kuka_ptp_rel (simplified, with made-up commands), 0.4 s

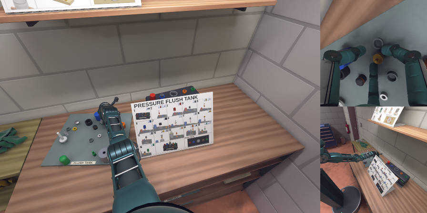R joints -26 51 35 19 -23 158, 703 326 39, 34 23 -91, -76 -51 -41, 35, tips 0 -26 153, 22 13 153, -23 13 152. Torso joints 658. Base. Camera 112 0 726, 71 0 -70, 0 -100 0

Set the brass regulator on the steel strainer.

PTP_REL {A1 0.00, A2 0.07, A3 -0.17, A4 0.07, A5 0.08, A6 -0.08}
GRIP(6.1)
SET_thumb({thumb_x 0.0, thumb_y 8.9, thumb_z -1.9})
SET_index({index_x -9.9, index_y -5.4, index_z -3.5})
SET_middle({middle_x 9.8, middle_y -5.8, middle_z -2.5})
